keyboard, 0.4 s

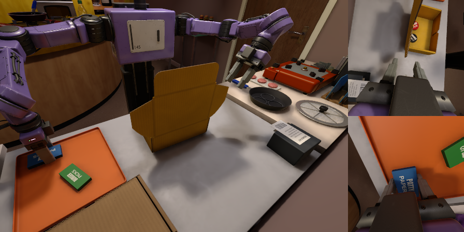R -417 448 346, 0 100 0, 58 0 -81, 58. L 236 245 530, -46 86 -22, -49 -3 87, 45. Base. Camera 467, 2 62 79, 100 -4 0

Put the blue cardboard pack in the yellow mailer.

R> d13 r57 w7 x4
